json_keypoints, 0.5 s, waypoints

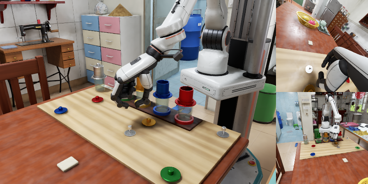R 618 197 841, 4 0 -100, 97 -23 4, 7, tips 24 46 155, 25 88 157, 9 62 105, -14 57 94, -30 55 85. Camera 902 832 1189, -41 -83 -38, -90 44 -1
{"arm": {"points": [613.7, 197.6, 960.5, 604.8, 200.2, 840.1, 631.5, 193.9, 841.1], "thumb": [24.2, 45.9, 154.9], "index": [25.0, 87.6, 156.8], "middle": [8.9, 61.7, 105.1], "ring": [-13.9, 57.4, 93.9], "little": [-30.3, 55.3, 84.9]}}

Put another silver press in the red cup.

{"arm": {"points": [638.5, 229.3, 920.1, 631.4, 233.1, 799.7, 655.9, 222.8, 800.8], "thumb": [24.3, 46.5, 154.9], "index": [24.9, 86.8, 156.6], "middle": [9.0, 62.0, 105.0], "ring": [-14.0, 57.7, 93.7], "little": [-30.1, 55.3, 85.0]}}
